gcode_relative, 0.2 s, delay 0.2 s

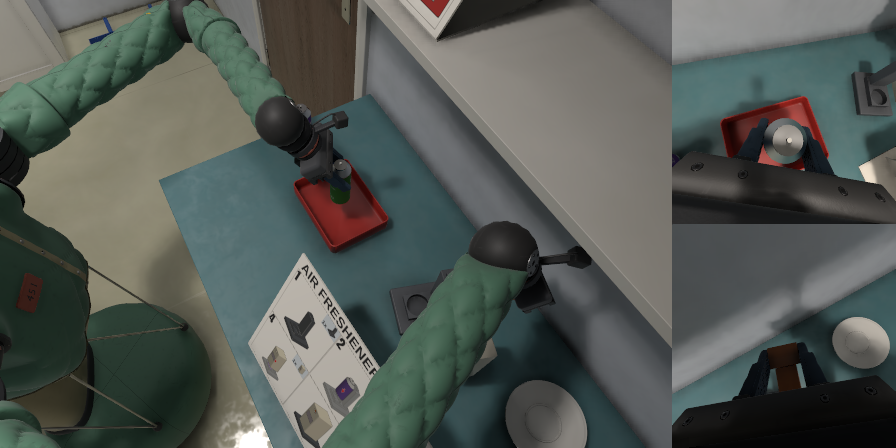R 1023 -263 1019, 56 -3 -83, -5 -100 0, 37. L 775 84 941, 55 -13 -82, -24 -97 0, 43. Camera 625 -468 1761, 11 47 -87, 97 -24 0

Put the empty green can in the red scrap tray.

T1 G91 G1 X-0.2 Y-0.2 Z0.2 A0.0 B0.0 C0.0 S0.0
T2 G91 G1 X0.0 Y-0.6 Z-22.7 A0.0 B0.0 C0.0 S33.5
